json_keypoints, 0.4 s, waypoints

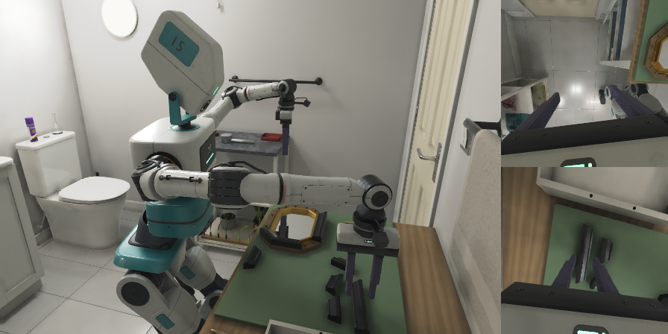R 592 -369 69, 0 0 -100, -100 8 0, 42. L 390 380 182, 0 0 -100, 0 -100 0, 124. Base. Camera 422 -1058 642, -12 93 -36, 99 12 -1
{"right": {"points": [592.6, -368.6, 189.4, 623.1, -371.1, 69.3, 561.6, -366.2, 69.5]}, "left": {"points": [389.5, 380.8, 301.9, 389.4, 308.3, 182.1, 389.9, 452.4, 181.6]}, "base": [0.0, 0.0, 0.000]}

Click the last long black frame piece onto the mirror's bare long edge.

{"right": {"points": [594.1, -368.1, 161.2, 624.6, -370.4, 41.2, 563.1, -365.9, 41.3]}, "left": {"points": [389.7, 380.7, 301.7, 389.6, 308.2, 182.0, 390.1, 452.3, 181.5]}, "base": [-0.1, -0.1, 0.000]}
